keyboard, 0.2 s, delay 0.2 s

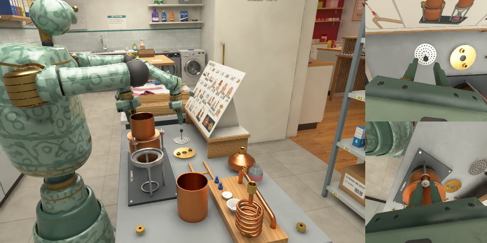R -241 408 1030, 18 98 -12, 54 0 84, 20. L -23 462 1195, 15 99 -1, -5 0 -100, 40. Base. Camera 582, -1 36 93, 100 3 0

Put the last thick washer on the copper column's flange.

R> f3 x19
